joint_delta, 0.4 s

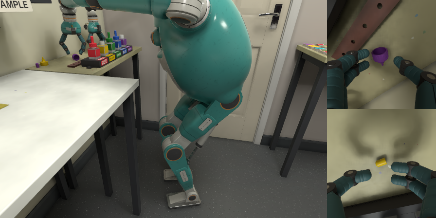R joints 110 94 -89 99 -79 77 -29, 504 -408 828, 0 0 -100, -54 -84 0, 30, tips 0 -24 129, 12 23 131, -12 22 130. L joints 129 3 -87 34 -76 78 79, 575 -194 850, 9 -12 -99, 93 36 4, 42, tips 0 30 146, 12 -29 147, -12 -29 146. Torso joints 365. Base. Camera 217 886 1056, -9 -88 -46, -100 10 1

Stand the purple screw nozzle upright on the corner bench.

R502501502500502505499501t500500500i500500500m500500500 L502501501499501503499501t500500500i500499500m500500500 B500500500
